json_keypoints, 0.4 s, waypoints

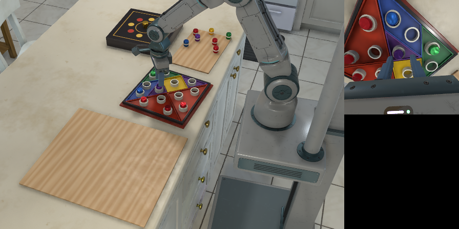R 506 -40 63, 1 0 -100, 49 -87 0, 37. Base. Camera 142 1175 1096, 18 -70 -69, -97 -25 0
{"arm": {"points": [504.8, -40.1, 182.8, 492.2, -15.0, 62.7, 520.1, -64.6, 62.9]}, "base": [0.0, 0.0, 0.000]}

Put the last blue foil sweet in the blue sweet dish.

{"arm": {"points": [491.7, -178.5, 196.9, 478.8, -153.0, 76.8, 507.3, -203.4, 77.0]}}
